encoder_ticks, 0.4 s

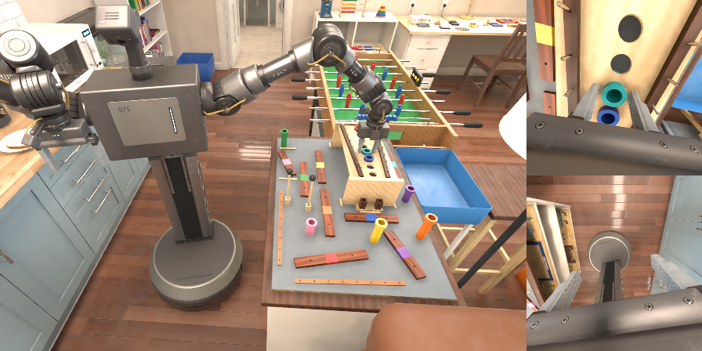R joints 139 25 -94 126 -75 46 -165, 359 -146 381, 0 0 -100, 0 -100 0, 110. L joints -18 125 -77 82 9 41 90, 153 817 152, 0 0 -100, 23 97 0, 47. Torso joints 747. Base. Camera 1014 237 866, -73 12 -67, 17 99 0
3635,2337,983,3481,1189,2574,174,110,1845,3467,1177,2976,2146,2515,3076,47,747,0,0,2048

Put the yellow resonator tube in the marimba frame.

3635,2338,983,3481,1189,2574,174,110,1861,3530,1155,2977,2170,2575,3097,56,747,0,0,2048
